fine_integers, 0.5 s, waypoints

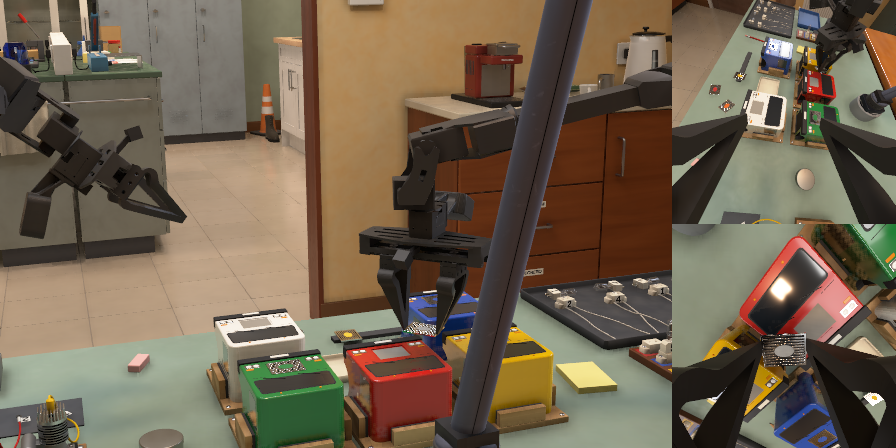R 213 -61 124, -1 1 -100, 76 65 -1, 39. L 350 202 250, -8 -75 -66, -99 0 13, 66. Camera -676 387 494, 91 -35 -25, -36 -93 -2
21331,-6110,12364,-12983,-28429,-28,3942,35050,20233,25018,17351,-16265,6469,6600

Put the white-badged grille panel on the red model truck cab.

19973,-5727,12386,-12389,-28693,37,3822,35059,20252,25021,17351,-16256,6473,6600
